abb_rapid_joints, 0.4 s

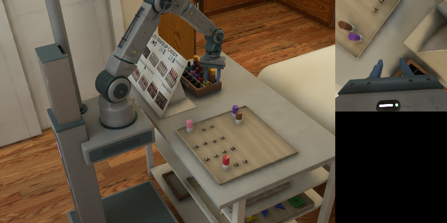R joints -11 36 -4 101 -3 51 -36, 550 74 128, -12 -12 -99, -71 70 0, 47. Torso joints 487. Camera -311 -1345 1161, 33 74 -59, 90 -44 -5
MoveAbsJ [-11.3,35.8,-4.0,100.6,-2.6,51.3,-35.7], vmax, fine, tool0;
g_MoveTo 47.2;
Set_torso [487.1];

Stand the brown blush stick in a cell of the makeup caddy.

MoveAbsJ [-0.1,37.9,-4.9,100.1,-4.0,48.7,-46.9], vmax, fine, tool0;
